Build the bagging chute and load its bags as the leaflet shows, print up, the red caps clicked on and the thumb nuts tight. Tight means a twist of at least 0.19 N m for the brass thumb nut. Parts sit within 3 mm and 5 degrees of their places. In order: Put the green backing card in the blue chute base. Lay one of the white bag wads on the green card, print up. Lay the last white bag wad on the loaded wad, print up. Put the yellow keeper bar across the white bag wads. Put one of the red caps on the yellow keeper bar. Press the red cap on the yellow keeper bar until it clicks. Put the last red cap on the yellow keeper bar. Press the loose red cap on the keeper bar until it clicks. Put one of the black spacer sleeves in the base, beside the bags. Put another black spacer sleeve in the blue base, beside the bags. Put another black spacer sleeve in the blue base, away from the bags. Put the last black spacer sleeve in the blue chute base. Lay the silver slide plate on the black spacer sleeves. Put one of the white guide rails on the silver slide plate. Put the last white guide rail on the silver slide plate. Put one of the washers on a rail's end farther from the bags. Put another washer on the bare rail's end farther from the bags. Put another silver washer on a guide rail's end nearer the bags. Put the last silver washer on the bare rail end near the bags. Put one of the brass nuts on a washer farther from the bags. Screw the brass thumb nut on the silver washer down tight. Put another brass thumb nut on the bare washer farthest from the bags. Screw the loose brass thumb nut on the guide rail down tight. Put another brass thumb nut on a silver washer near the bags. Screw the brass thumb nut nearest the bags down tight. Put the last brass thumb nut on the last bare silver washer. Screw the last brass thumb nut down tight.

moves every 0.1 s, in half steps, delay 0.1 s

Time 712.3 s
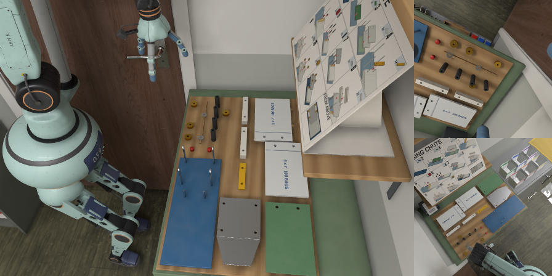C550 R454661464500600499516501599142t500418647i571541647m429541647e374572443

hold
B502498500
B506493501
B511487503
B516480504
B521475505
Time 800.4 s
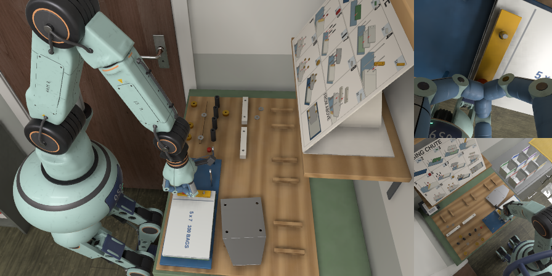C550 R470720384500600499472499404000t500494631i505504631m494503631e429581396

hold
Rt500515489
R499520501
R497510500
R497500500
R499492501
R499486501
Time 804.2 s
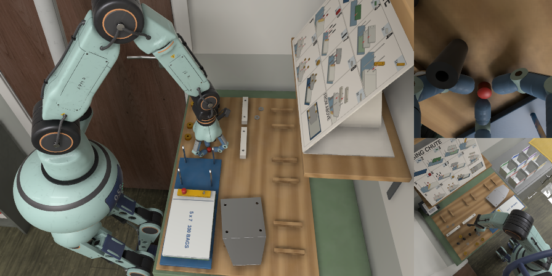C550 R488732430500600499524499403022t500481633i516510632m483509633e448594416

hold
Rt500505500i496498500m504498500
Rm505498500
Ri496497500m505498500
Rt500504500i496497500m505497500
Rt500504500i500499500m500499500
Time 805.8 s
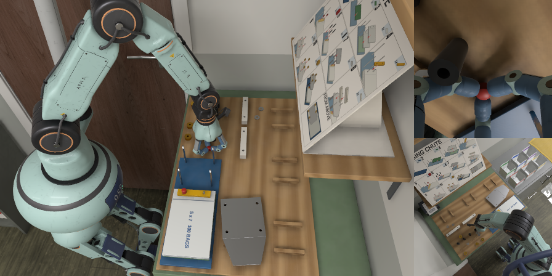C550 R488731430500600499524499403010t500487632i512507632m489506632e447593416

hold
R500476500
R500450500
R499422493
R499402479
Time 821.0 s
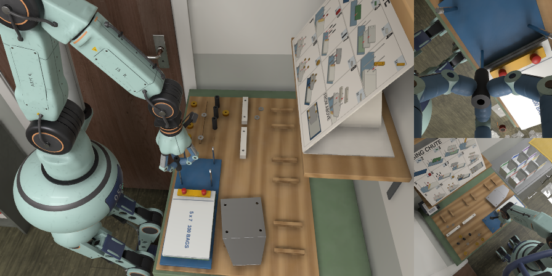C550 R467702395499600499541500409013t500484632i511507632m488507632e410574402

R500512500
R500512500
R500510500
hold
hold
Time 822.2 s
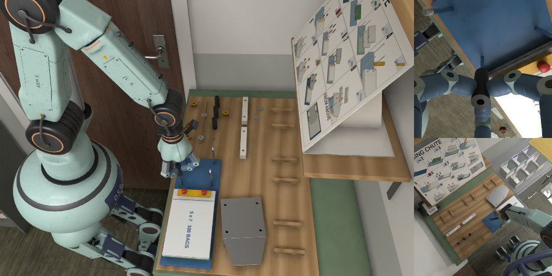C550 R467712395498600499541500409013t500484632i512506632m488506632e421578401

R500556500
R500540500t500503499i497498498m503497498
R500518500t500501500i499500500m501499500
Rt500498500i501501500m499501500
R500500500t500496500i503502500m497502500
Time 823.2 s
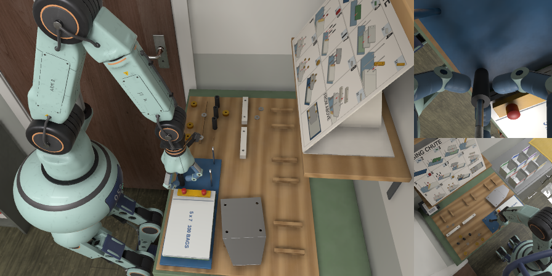C550 R467723395499600499541500409027t500478632i519510632m481511633e430582400

hold
R500478500t500498501i501501501m499501500
R500452500
R500420500t500499500i501501500
R501400507
R517416540
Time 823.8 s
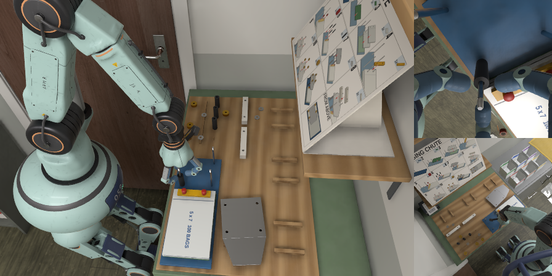C550 R467710395499600499541499409030t500477633i520511633m480512633e414575402

R533448577501500501500
R544490599
R549522609
R549540612
R549544612501500499500
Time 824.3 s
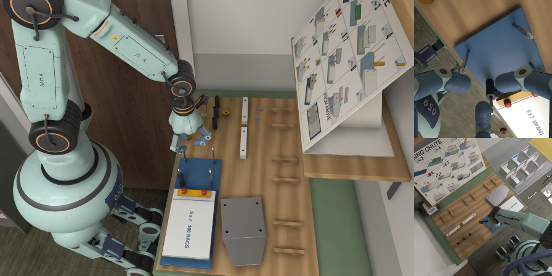C550 R477703418498600499541499409030t500477632i520511632m480512633e422578407

R549544612
R549544612
R546544606503498497500
R540540598
R529532570
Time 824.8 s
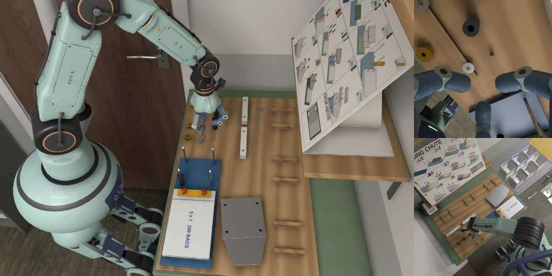C550 R490715447499600499541499409030t500477632i520511632m480512633e440589422

R517526543
R508514520
hold
hold
hold
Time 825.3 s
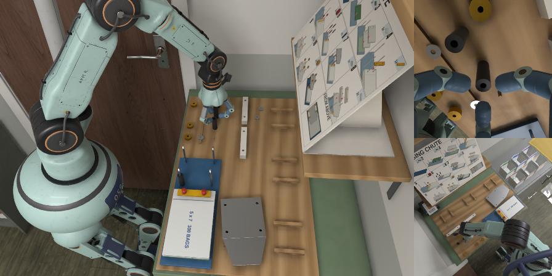C550 R494719456500600499541499409030t500477632i520511632m480512633e443592425

R500504500
R500508500
R500512500
R499512499
R499512499
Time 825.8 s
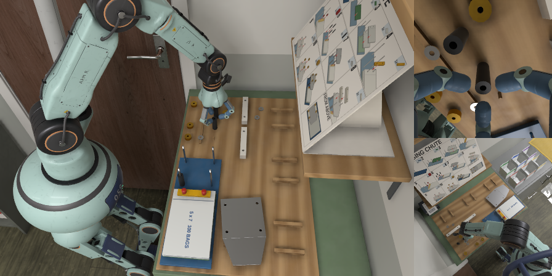C550 R494721456500600500541500409030t500477632i520511632m480512633e444593426

R501512499
R501512499
R500510500
R500510500
R500510500
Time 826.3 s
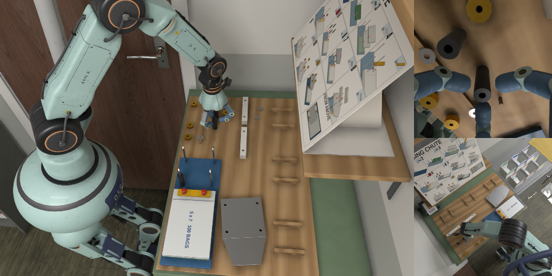C550 R494724455500600500541500409030t500477632i520511632m480512633e446594427

R500510500
hold
hold
Rt500504500i497499500m503498500
Rt500505500i496498500m505497500
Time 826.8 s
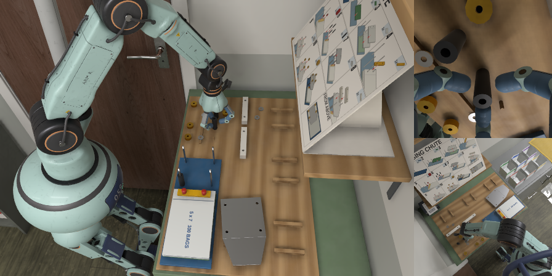C550 R494725455500600500541500409030t500477632i520511632m480512633e446595427

Rt500505500i496498500
Rt500504500i496498500m505497500
Rt500503500i496498500m505497499
Rt500503500i496498500m505497499
Rt500504500i496497500m505497500
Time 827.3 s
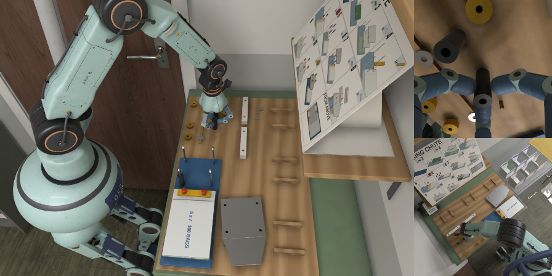C550 R494725455500600500541500409016t500484633i514508633m487508633e446595427

Rt500500499i499499499m501499499
Rt500502498i496498497m504498497
Rt500504496i494496495m507496494
Ri493496495
R500496500
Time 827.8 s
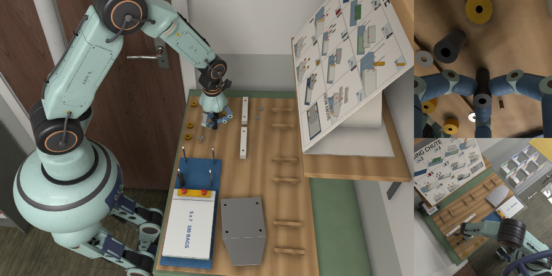C550 R494725455500600500541500409013t500485632i513507632m489507632e446595427

R500492500i494497496
R500490500
R500488500
R500488500
R500488500
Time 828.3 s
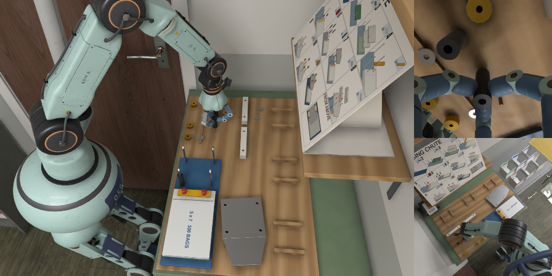C550 R494723455500600500541500409013t500485632i513507632m489507632e445594426

R500492500
hold
hold
R500478500
R500454494500502500500
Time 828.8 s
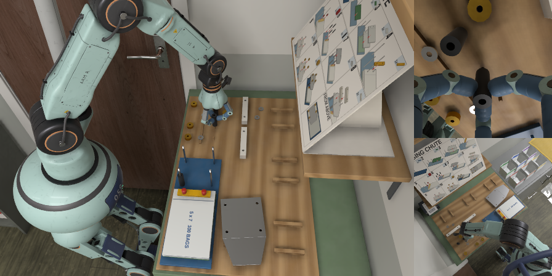C550 R494721455500600499541500409013t500485632i513507632m489507632e443592426

R496436465500506500500
R495432429500512500500
R495444401500516500500
R494456383499520501500m505495496
R494464380499520501500
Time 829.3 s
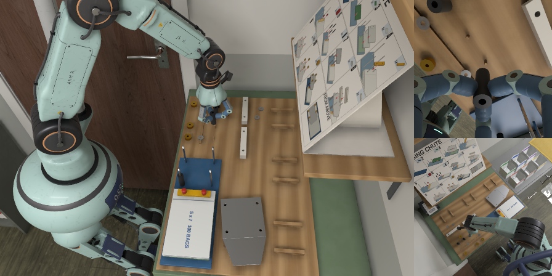C550 R492705438500600500532500405013t500485632i513507632m489507632e432583413

R492466378499520501500
R492466375499520501500
R492468375499520501500
R494478383499518501500
R495490395499516501500
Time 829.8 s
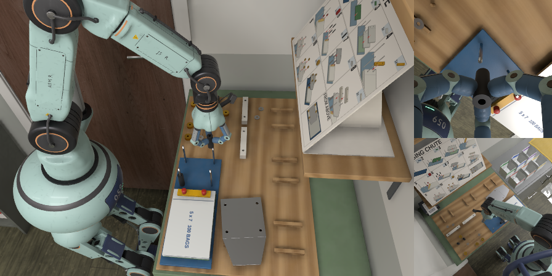C550 R490696405500600501513501401013t500485632i512507631m488506632e422578403

R496512434497512500500
R499530470
R501524493
R501510499499500501500
hold
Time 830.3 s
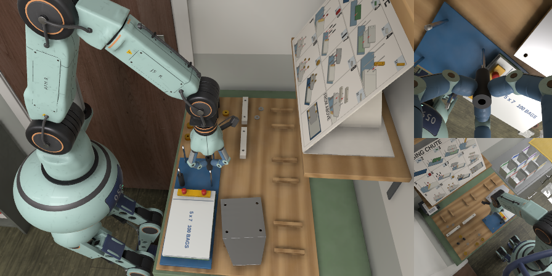C550 R489699392499600500507500400013t500485632i512507631m488506632e425579400

hold
hold
R500506500t500504498i495496497m506496495
R500510500
R500512500
R501512501
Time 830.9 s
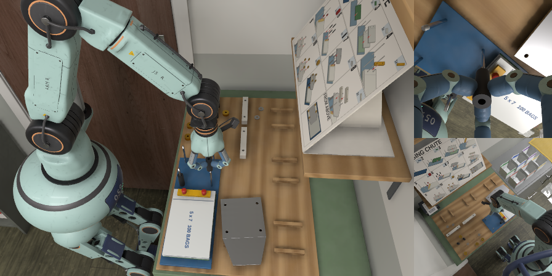C550 R489701392499600500507500400013t500485632i513507632m488506632e426580400

R501512501
R500510500
R500510500
R500510500
R500510500
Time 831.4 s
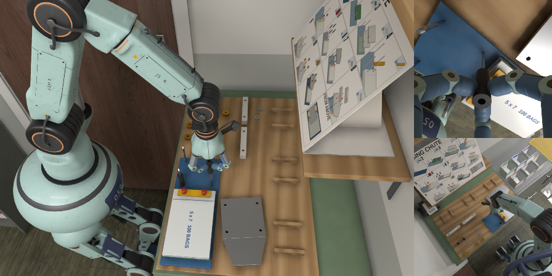C550 R489704393499600500507500400013t500485632i513507632m488506632e428581400

hold
hold
hold
R500520500
R500544500
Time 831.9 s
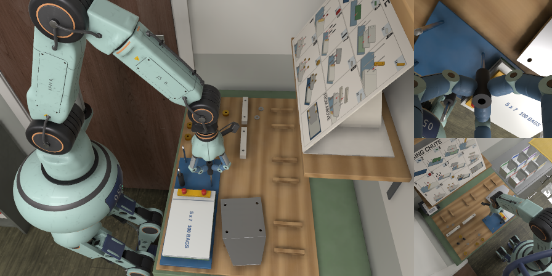C550 R489705393499600500507500400013t500485632i513507632m488506632e430581400

R500560500
R500562500
R500556500500500500500
R500546500t500503498i496498498m504497497
R500526500t500501499i499499499m501499499
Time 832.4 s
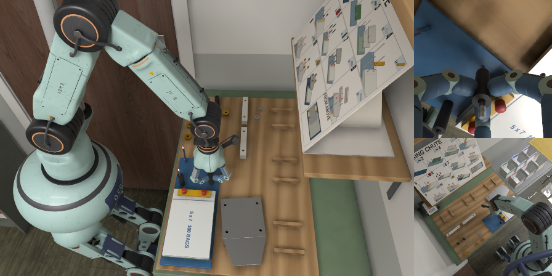C550 R489721393498600500507500400013t500485632i513507632m488506632e441588399

Rt500499500i501500500m499501500
Rt500497500i503502500m497502500
Rt500495500i504503500m496502500
Rt500494500i505503500m494503500
Rt500497501i503502501m496503501
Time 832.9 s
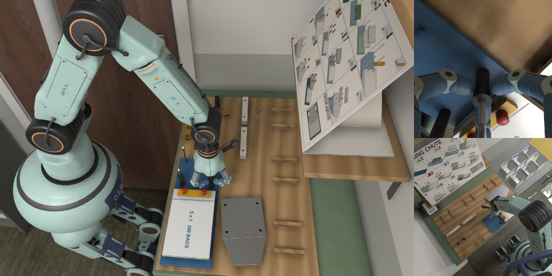C550 R489723393499600500507500400021t500480632i516509632m485508632e441588399

hold
hold
hold
R500480500
R500454500t500499500i502501500m498501500
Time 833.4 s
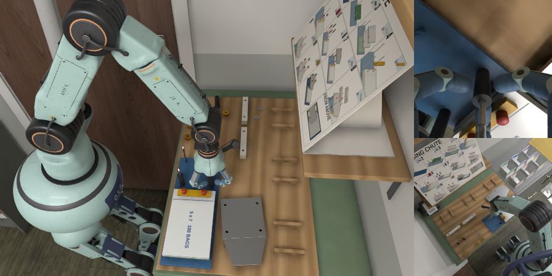C550 R489721393499600500507500400027t500478633i518510633m482511633e440587399

R500424503
R501408513500498500500
R504424552500492500500
R506458592501488501500
R509490615501486501500
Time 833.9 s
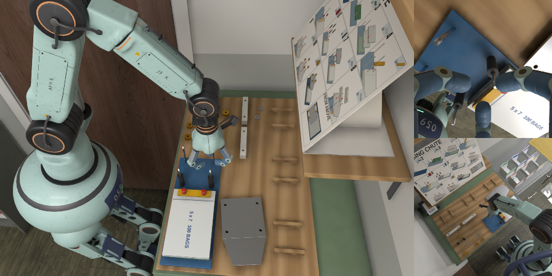C550 R490703403499600500512500401030t500477633i520511633m480512633e428580403

R509508620500484500500
R508518622500484500500
R508520622501484499500
R509520620503484500500
R509520620503484500500
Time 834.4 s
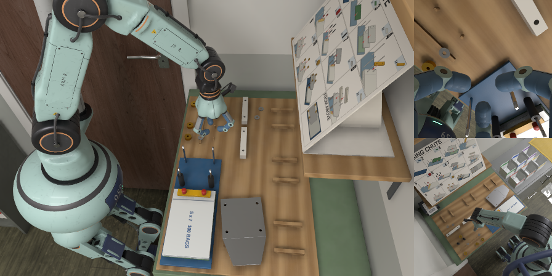C550 R493706436499600499527499404030t500477633i520511633m480512633e434584414

R508522622501484499500
R508522619501484499500
R506530609503486500500
R506538589503488500500
R504542555
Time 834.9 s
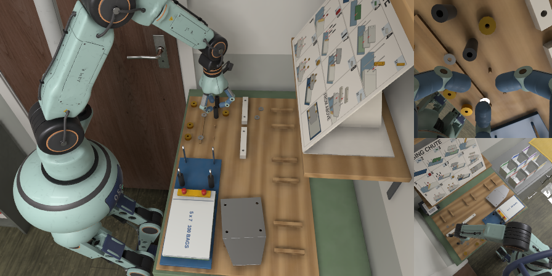C550 R495713466500600499540499408030t500477633i520511633m480512633e442593429

R503540523501496499500
R501524504
R500508500
hold
hold
hold
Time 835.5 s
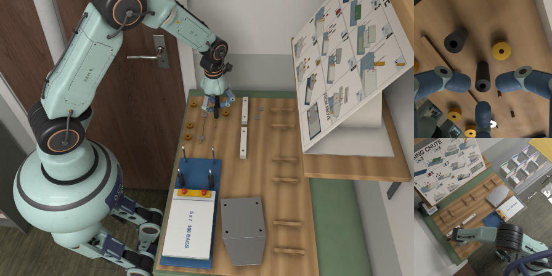C550 R495719469500600499541499409030t500477633i520511633m480512633e445596432

R499506499
R499510499
R500512500
R500512500
R500510500
R501510499
